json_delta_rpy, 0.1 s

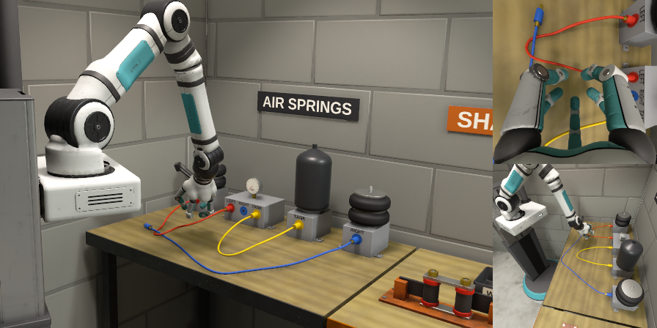R 479 339 97, 8 59 -80, 91 -38 -19, 44, tips 0 -30 147, 29 -10 147, 17 24 147, -17 24 147, -29 -9 147. Base. Camera -171 -1192 591, 47 86 -20, 88 -47 3

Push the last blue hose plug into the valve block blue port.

{"arm": {"position": {"x": -17.5, "y": 16.7, "z": -2.4}, "rotation": {"roll": -0.1, "pitch": 0.1, "yaw": 2.5}, "grip": 0.29}}
